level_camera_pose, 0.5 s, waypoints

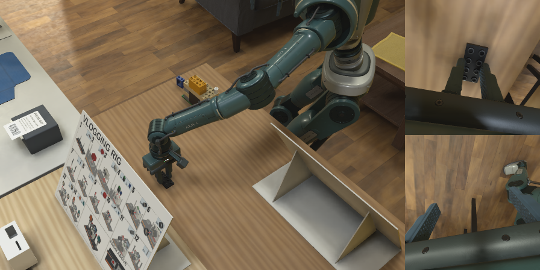R 272 1061 1733, 0 100 1, 89 0 -45, 110. L -127 1126 860, 0 100 0, -78 0 -62, 25. Base. Camera 1144, 0 73 68, 100 0 0
R568765683500600501589500455110 L468781465500600500422500438025 B500500500

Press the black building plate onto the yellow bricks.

R568765683500600500589500455110 L471774474500600500422500438014
